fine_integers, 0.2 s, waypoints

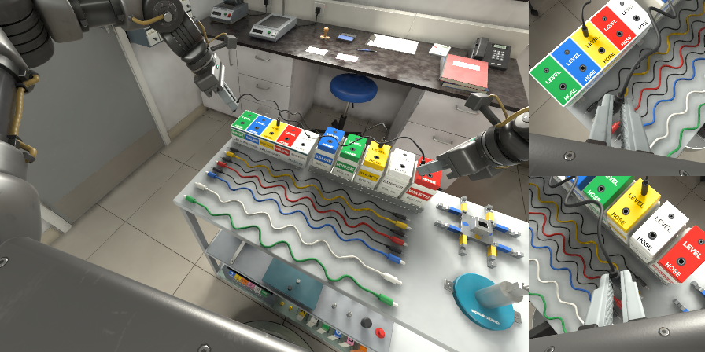R 552 -206 229, 32 34 -88, 73 -69 0, 11. L 640 292 230, 18 -43 -88, -92 -39 0, 11. Base. Camera 122 25 615, 60 20 -78, 32 -95 0
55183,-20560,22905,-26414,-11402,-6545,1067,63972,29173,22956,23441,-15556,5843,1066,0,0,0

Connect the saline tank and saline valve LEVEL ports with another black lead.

61827,-21490,24905,-26502,-8666,-9291,0,70935,27296,24956,23793,-12828,8374,0,-30,0,4
